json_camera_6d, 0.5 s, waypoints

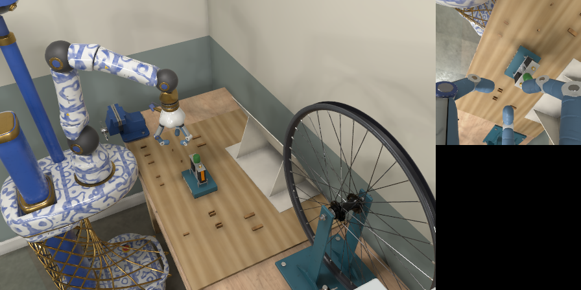R -150 -14 1351, 4 75 66, 91 -31 29, 46, tips 0 -31 133, 26 15 132, -27 15 133. Base. Camera 1140, -4 -75 -66
{"arm": {"position": [-0.150, -0.014, 1.351], "rotation": [-0.419, -0.587, 0.693, 0.907, -0.308, 0.288], "gripper": 0.046, "thumb": [0.000, -0.031, 0.133], "index": [0.026, 0.015, 0.132], "middle": [-0.027, 0.015, 0.133]}, "base": [0.000, 0.000, 0.000]}

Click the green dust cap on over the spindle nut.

{"arm": {"position": [-0.168, -0.022, 1.333], "rotation": [-0.418, -0.589, 0.691, 0.908, -0.300, 0.293], "gripper": 0.046, "thumb": [0.000, -0.030, 0.132], "index": [0.026, 0.015, 0.132], "middle": [-0.027, 0.015, 0.132]}, "base": [0.000, 0.000, 0.000]}
